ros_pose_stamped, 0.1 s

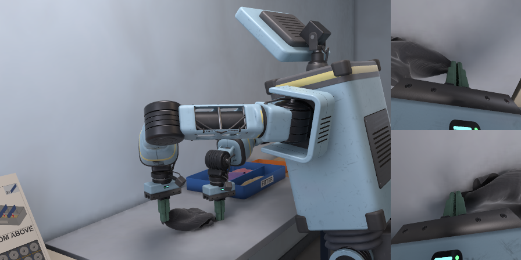R 371 87 13, 0 1 -100, 35 94 1, 3. L 433 311 71, 0 -1 -100, 32 95 0, 2. Base. Camera -451 1272 534, 60 -78 -14, -80 -60 -5
right_pose: {position: {x: 0.3706, y: 0.0872, z: 0.0134}, orientation: {x: -0.179, y: -0.984, z: -0.004, w: 0.001}}
right_gripper: {position: 0.0026}
left_pose: {position: {x: 0.4334, y: 0.3111, z: 0.0710}, orientation: {x: 0.163, y: 0.987, z: -0.002, w: 0.003}}
left_gripper: {position: 0.0024}
base: {forward: 0.0000, left: 0.0000, turn_left: 0.000}

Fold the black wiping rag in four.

right_pose: {position: {x: 0.3696, y: 0.0853, z: 0.0074}, orientation: {x: -0.180, y: -0.984, z: 0.000, w: 0.004}}
right_gripper: {position: 0.0066}
left_pose: {position: {x: 0.4334, y: 0.3111, z: 0.0710}, orientation: {x: 0.163, y: 0.987, z: -0.003, w: 0.002}}
left_gripper: {position: 0.0000}
base: {forward: 0.0000, left: -0.0001, turn_left: 0.000}
